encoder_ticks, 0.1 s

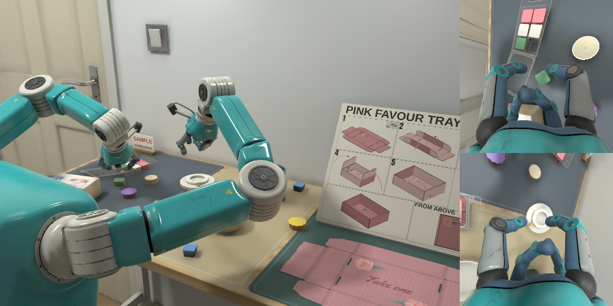R joints 93 57 -41 96 -78 85 -96, 531 -125 138, 20 53 -83, 93 -35 0, 43, tips 0 -28 123, 28 0 123, 0 28 123, 17 0 79. L joints 122 34 -83 107 -93 112 50, 461 100 63, 45 48 -76, 73 -69 -1, 43, tips 0 28 123, 28 0 123, 0 -29 123, 17 0 79. Torso joints 201. Base. Camera -323 -848 540, 76 54 -35, 57 -82 -2
3105,2698,1580,3138,1164,3021,953,43,0,-28,123,28,0,123,0,28,123,17,0,79,3438,2436,1109,3267,990,3326,2616,43,0,28,123,28,0,123,0,-29,123,17,0,79,201,0,0,2048

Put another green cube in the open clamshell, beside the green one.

3104,2698,1580,3139,1164,3020,953,44,0,-29,123,28,0,124,0,28,123,17,0,79,3443,2433,1097,3265,997,3317,2626,44,0,28,123,28,0,123,0,-29,123,17,0,79,201,0,0,2048
